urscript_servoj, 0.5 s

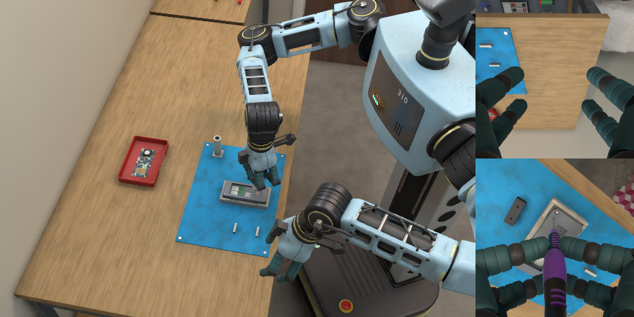R joints 71 23 -74 104 -105 101 161, 420 -30 78, 1 1 -100, -11 99 1, 3, tips 18 -10 107, 19 9 107, -19 5 109, -19 -5 109. L joints 124 67 -116 118 97 -70 -70, 479 233 178, 31 -17 -94, 49 87 0, 58, tips 19 37 131, 19 -36 131, -19 -37 131, -19 36 131. Torso joints 653. Base. Camera 707 680 1135, -19 -59 -79, -95 31 0
servoj([1.2417, 0.4028, -1.2834, 1.8183, -1.8374, 1.7708, 2.8020]) # right
rq_move(248) # right
set_thumb([0.018, -0.010, 0.107]) # right
set_index([0.019, 0.009, 0.107]) # right
set_middle([-0.019, 0.005, 0.109]) # right
set_ring([-0.019, -0.005, 0.109]) # right
servoj([2.1658, 1.1665, -2.0191, 2.0644, 1.6905, -1.2223, -1.2140]) # left
rq_move(123) # left
set_thumb([0.019, 0.037, 0.131]) # left
set_index([0.019, -0.036, 0.131]) # left
set_middle([-0.019, -0.037, 0.131]) # left
set_ring([-0.019, 0.036, 0.131]) # left
set_torso([0.653])
set_base([0.000, 0.000, 0.0000])

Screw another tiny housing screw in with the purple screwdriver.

servoj([1.2916, 0.3795, -1.3284, 1.8102, -1.7932, 1.7451, 2.1303]) # right
rq_move(255) # right
set_thumb([0.017, 0.000, 0.099]) # right
set_index([0.027, -0.006, 0.093]) # right
set_middle([-0.019, -0.013, 0.092]) # right
set_ring([-0.019, 0.013, 0.092]) # right
set_thumb([0.019, 0.037, 0.132]) # left
set_index([0.019, -0.037, 0.131]) # left
set_ring([-0.019, 0.037, 0.131]) # left
